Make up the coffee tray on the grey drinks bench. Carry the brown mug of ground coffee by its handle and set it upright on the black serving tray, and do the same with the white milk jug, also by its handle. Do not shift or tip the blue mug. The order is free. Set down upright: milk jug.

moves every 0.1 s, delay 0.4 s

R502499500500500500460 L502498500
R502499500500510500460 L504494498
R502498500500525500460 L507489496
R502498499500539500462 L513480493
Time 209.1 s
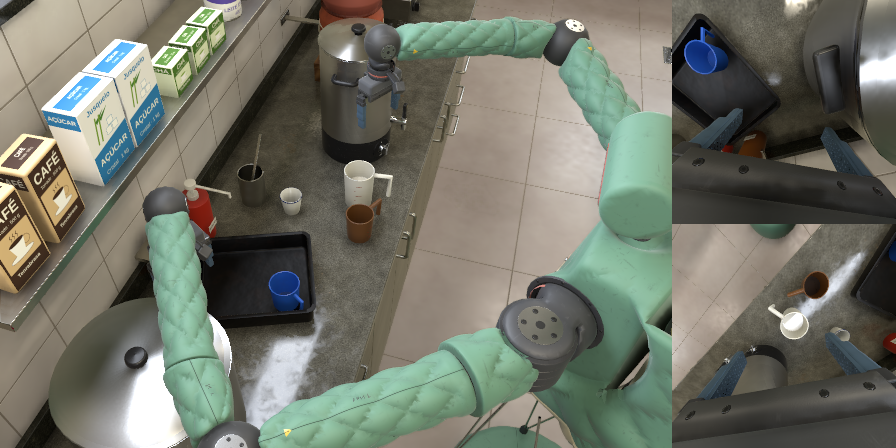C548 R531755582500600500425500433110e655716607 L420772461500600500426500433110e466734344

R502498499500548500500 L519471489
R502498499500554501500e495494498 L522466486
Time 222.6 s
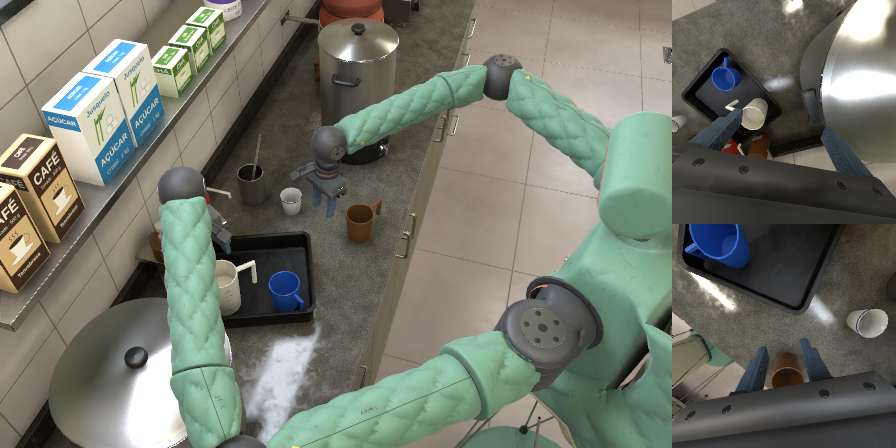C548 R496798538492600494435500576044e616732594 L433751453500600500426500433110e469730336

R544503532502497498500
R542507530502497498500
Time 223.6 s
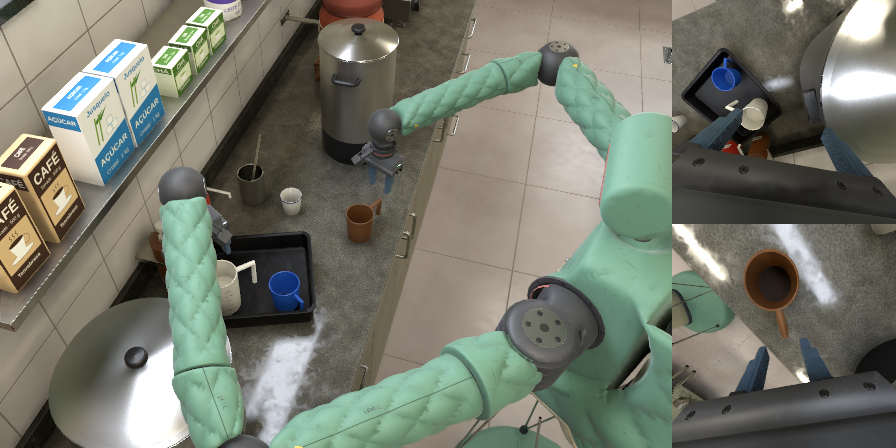C548 R534807567500600500426500568044e653733608 L433751453500600500426500433110e469731336

R502506500500500500506
R502516500
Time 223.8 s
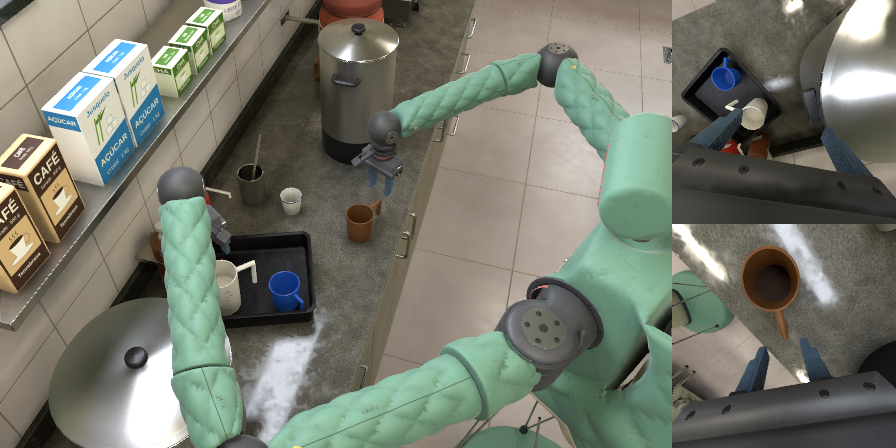C548 R534808567500600500426500568044e653734608 L433751453500600500426500433110e469731336

R502528499
R502536499
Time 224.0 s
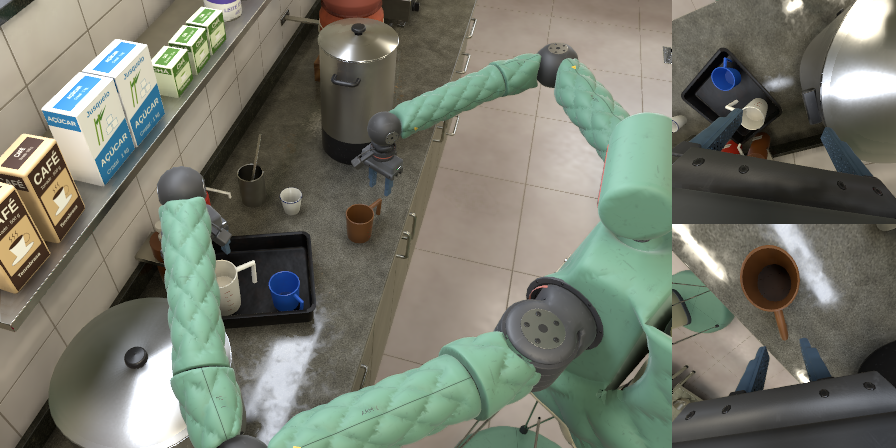C548 R534808567500600500426500568044e653734608 L433751453500600500426500433110e469731336

R501537500
R501534500
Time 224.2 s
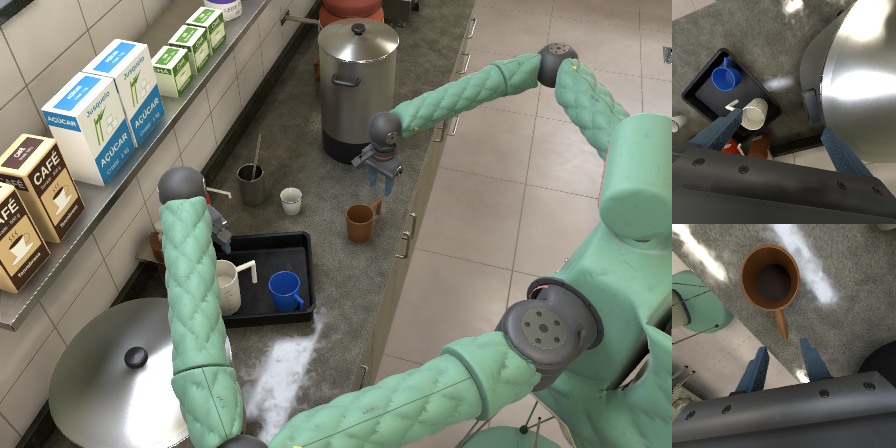C548 R534809567500600500426500568049e653734608 L433751453500600500426500433110e469731336

R502525500
R502516499
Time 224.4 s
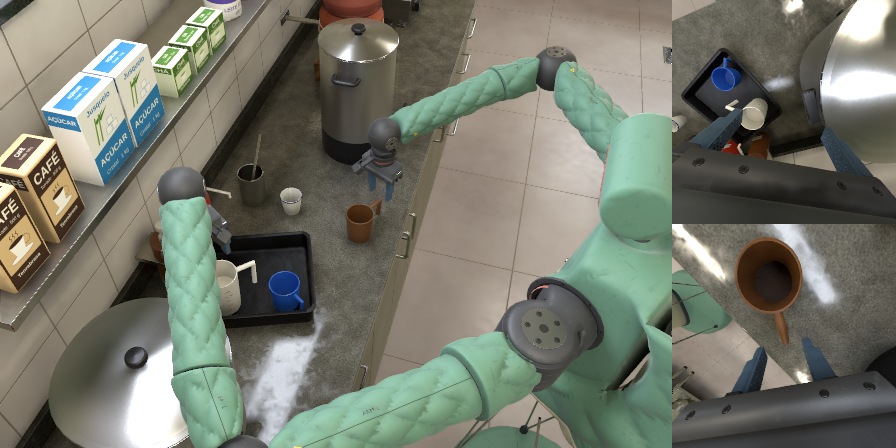C548 R534815567500600500426500568050e652737608 L433751453500600500426500433110e469731336

R501507500
Re493503498
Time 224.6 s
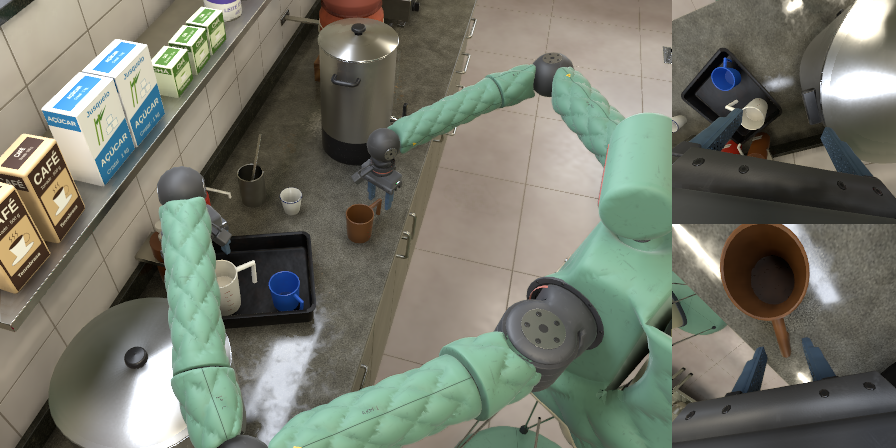C548 R534823567500600500426500568050e652742608 L433751453500600500426500433110e469731336

hold
hold
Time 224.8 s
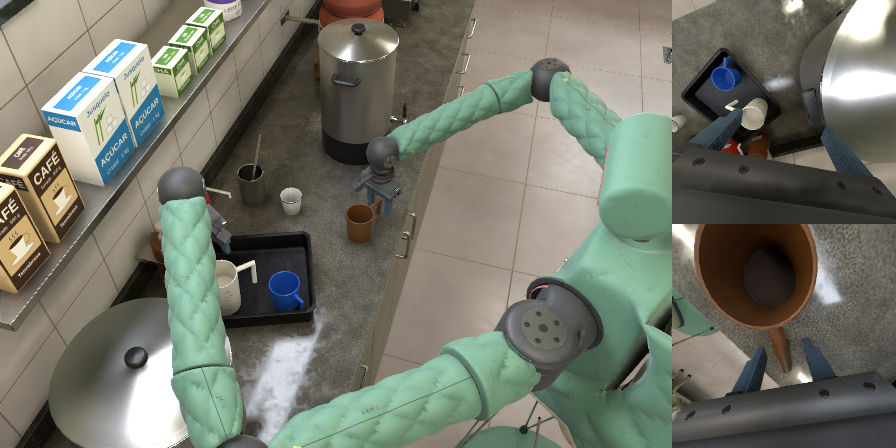C548 R534830567500600500426500568050e651745608 L433751453500600500426500433110e469731336

hold
hold
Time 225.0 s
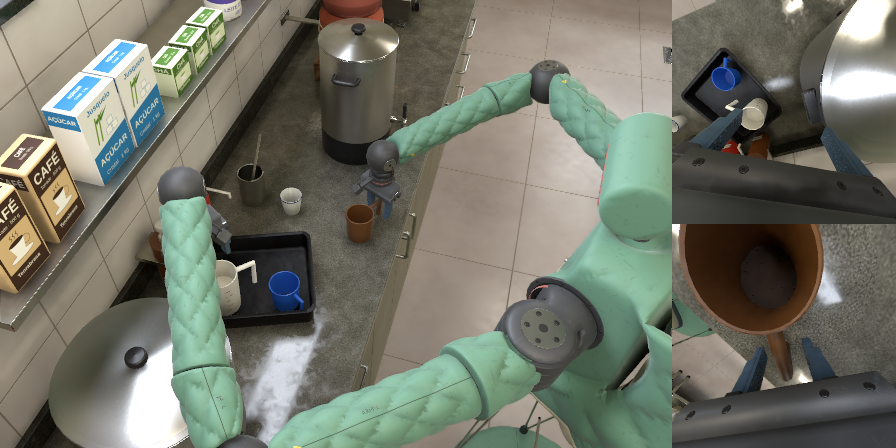C548 R534832567500600500426500568050e651747607 L433751453500600500426500433110e469731336

R502498500500500500460
R502498500500500500460
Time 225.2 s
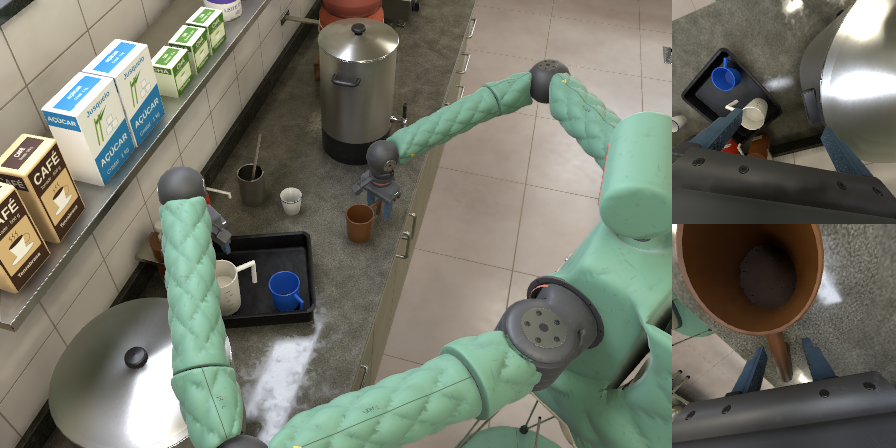C548 R534832567500600500426500568050e651746607 L433751453500600500426500433110e469730336

R502498499500500500460
R501499499500500500460
R501499500500500500478
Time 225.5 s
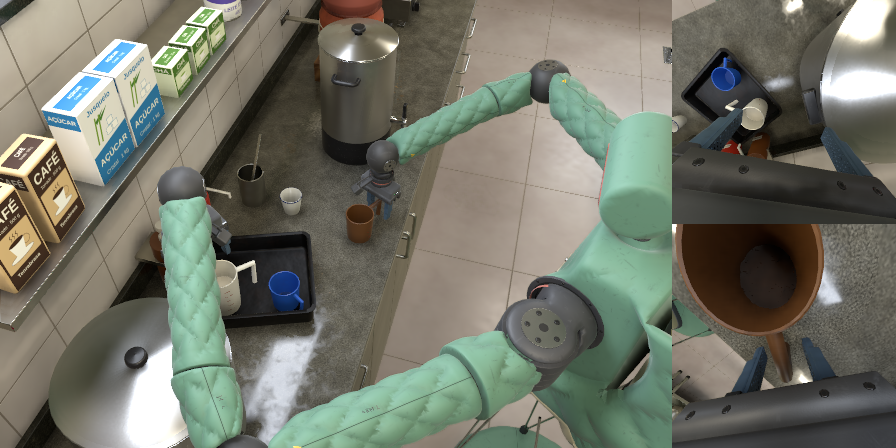C548 R534832567500600500426500568050e651746607 L433751453500600500426500433110e469730336

hold
hold
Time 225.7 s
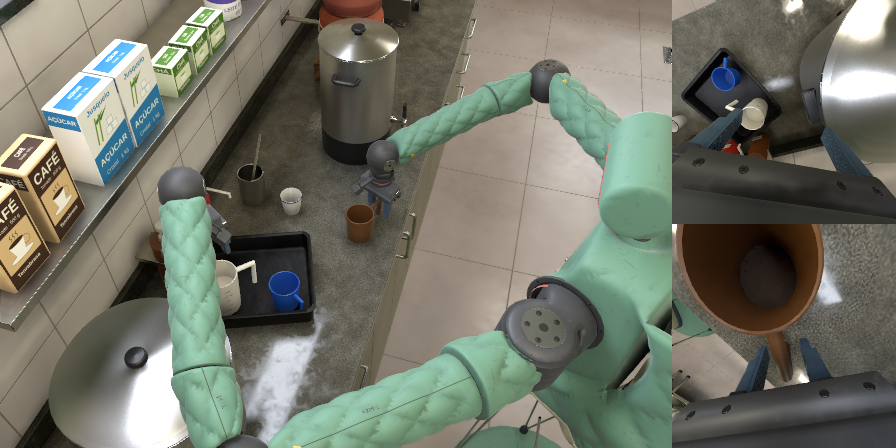C548 R534832567500600500426500568033e651746607 L433751453500600500426500433110e469730336

hold
hold
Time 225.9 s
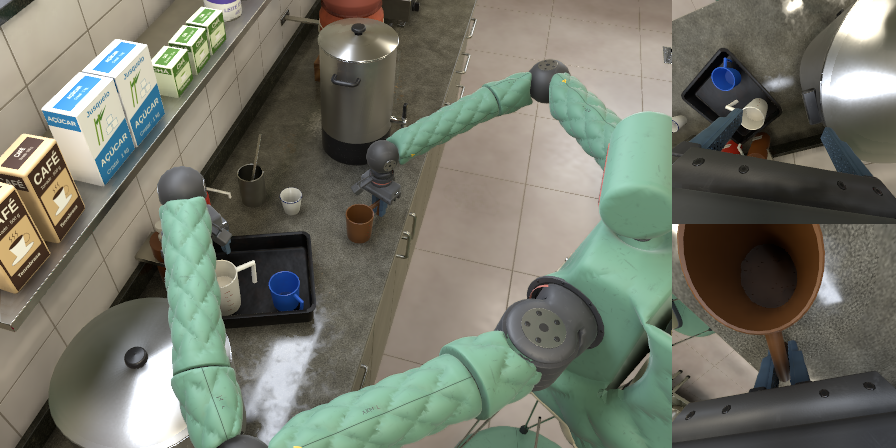C548 R534832567500600500426500568014e651746607 L433751453500600500426500433110e469730336

hold
R502493500
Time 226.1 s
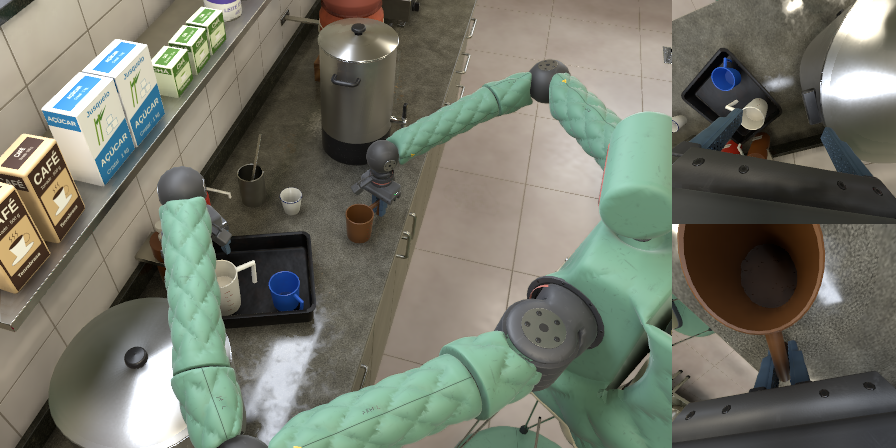C548 R534832567500600500426500568014e651746607 L433751453500600500426500433110e469730336

R502487500
R501477500
R501472499
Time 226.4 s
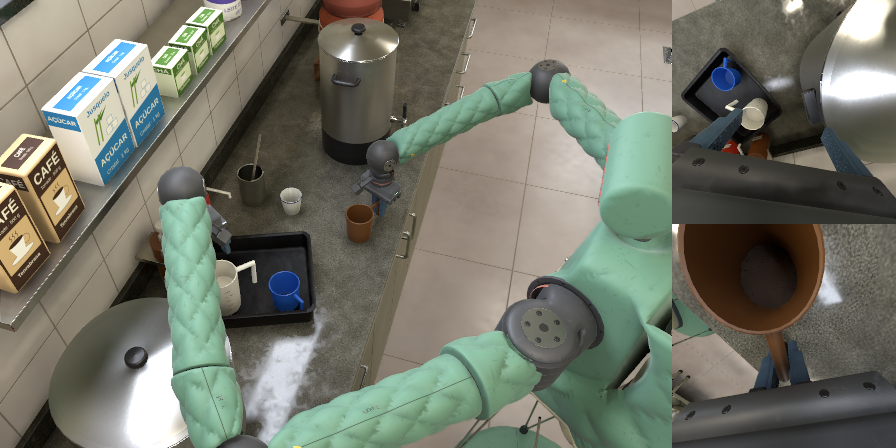C548 R534832567500600500426500568014e651746607 L433751453500600500426500433110e469730336

R501474499
R502481500
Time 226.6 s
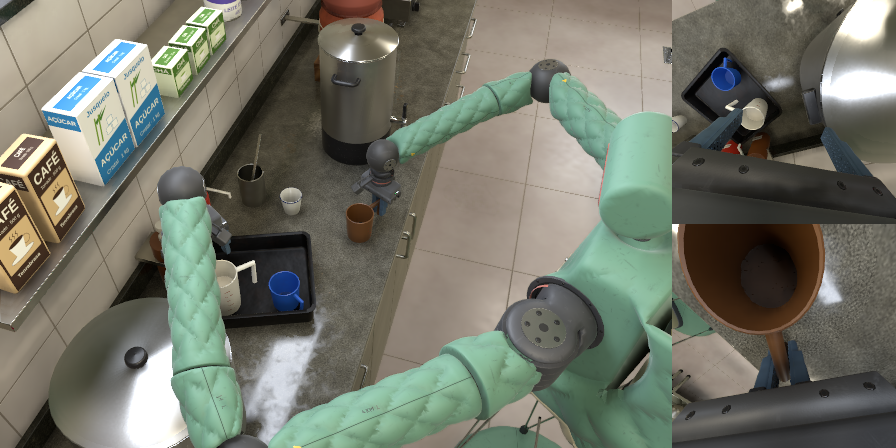C548 R534830567500600500426500568014e651746608 L433751453500600500426500433110e469730336

R501490501
R501495500
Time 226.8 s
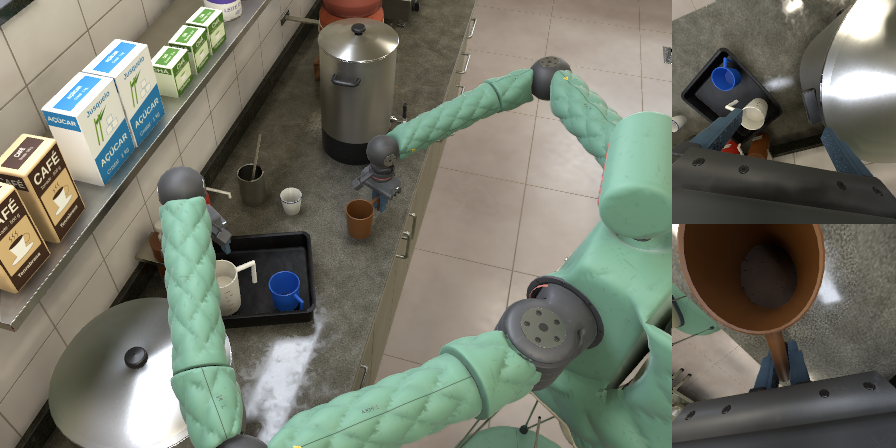C548 R534824567500600500426500568014e651742608 L433751453500600500426500433110e469730336

hold
hold
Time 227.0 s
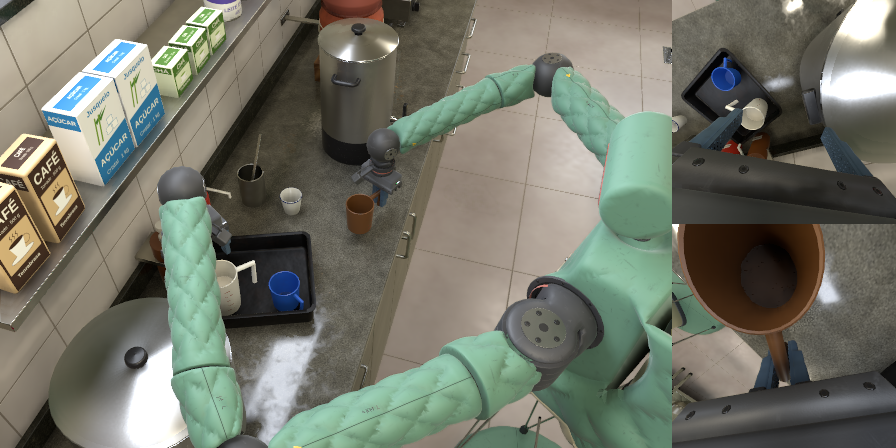C548 R534821567500600500426500568014e652741608 L433751453500600500426500433110e469730336

R498493498
R493488494e486495497
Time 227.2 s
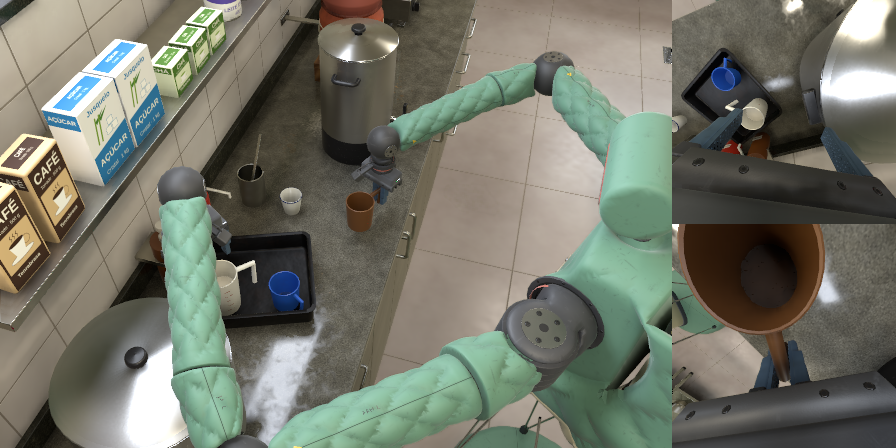C548 R534819567501600500426500568014e652740608 L433751453500600500426500433110e469730336

R486482488500502501500
R478480483500505501500
R470482477499510500500
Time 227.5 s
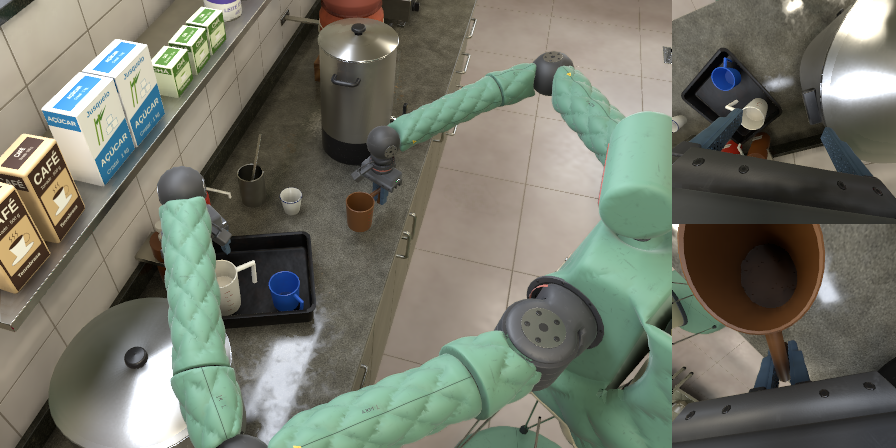C548 R534820567501600500426500568014e652740608 L433751453500600500426500433110e469730336

R463486472499515500500
R460492470500517501500
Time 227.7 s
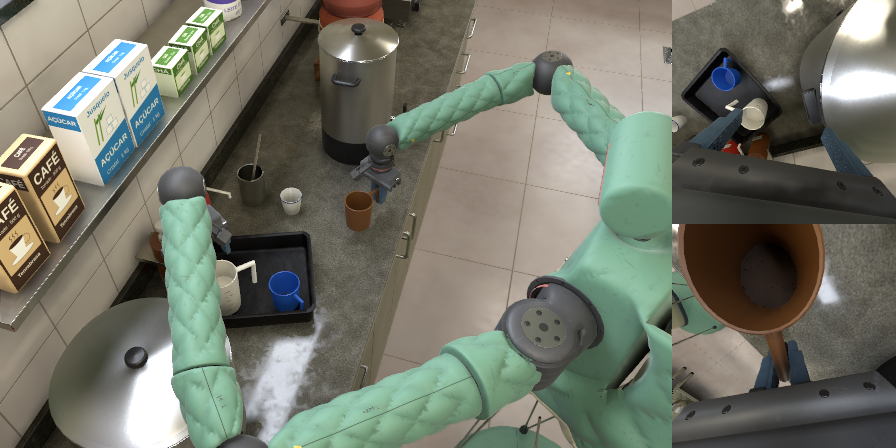C548 R533817566500600500426500568014e650739608 L433751453500600500426500433110e469730336

R459496469500518501500
R459498468500518501500e448502477
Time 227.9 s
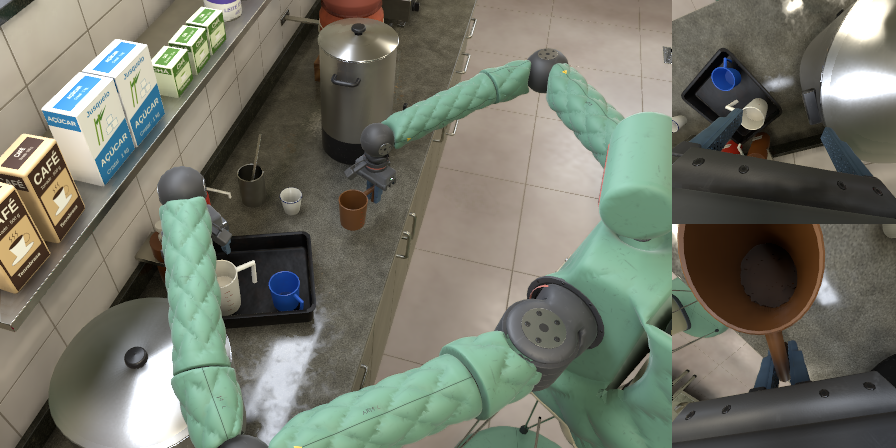C548 R528814562500600500429500570014e645737606 L433751453500600500426500433110e469731336

R459498469500518501500e448502474
R459497469500518501500
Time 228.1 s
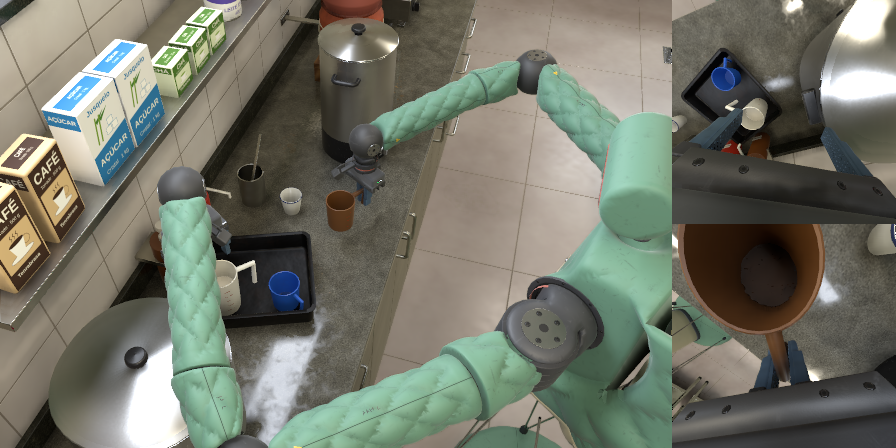C548 R520811556501600500437501578014e636736604 L433751453500600500426500433110e469731336

R459498469500518501500
R459498469500517501500
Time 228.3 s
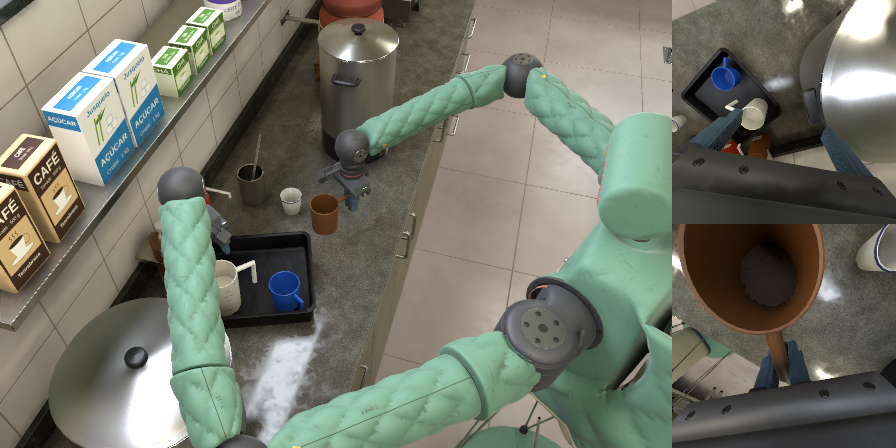C548 R509810548501600500451501587014e622736597 L433751453500600500426500433110e469730336

R460500469500517501500
R463509472500515501500
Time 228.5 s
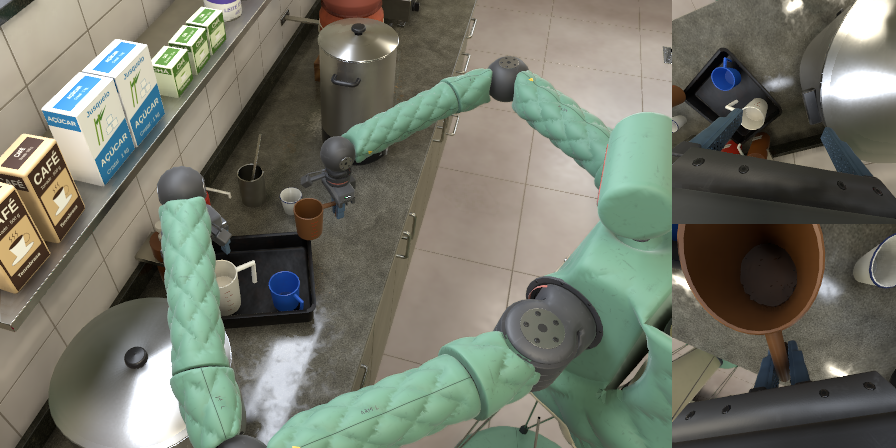C548 R502810543500600500460500592014e616736595 L433751453500600500426500433110e469730336

R467520474500512501500
R479530483500507501500
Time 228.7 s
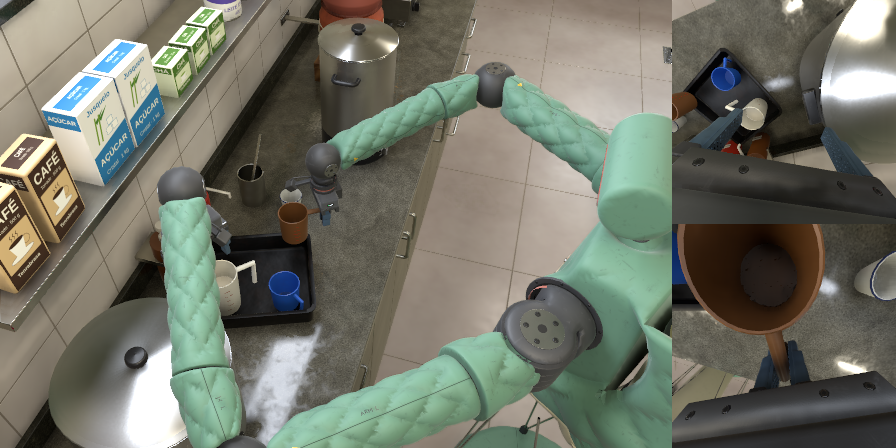C548 R490810535500600500476500597014e602737586 L433751453500600500426500433110e469731336

R490535491
R498530499
